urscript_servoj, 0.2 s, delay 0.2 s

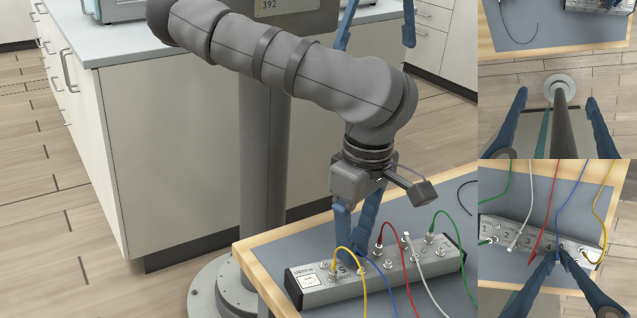R joints 90 25 -101 57 -113 96 -15, 681 -221 54, 0 0 -100, 30 -95 0, 10. L joints 113 19 -92 106 -102 109 -142, 416 2 262, 0 0 -100, -24 -97 0, 124. Camera 1103 -607 546, -77 37 -52, 43 90 -1
servoj([1.5645, 0.4339, -1.7641, 0.9965, -1.9793, 1.6824, -0.2625]) # right
rq_move(234) # right
servoj([1.9735, 0.3375, -1.6036, 1.8580, -1.7857, 1.8959, -2.4787]) # left
rq_move(0) # left

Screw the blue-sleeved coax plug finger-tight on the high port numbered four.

servoj([1.5282, 0.4376, -1.6839, 0.9950, -2.0657, 1.7326, 0.7539]) # right
rq_move(254) # right
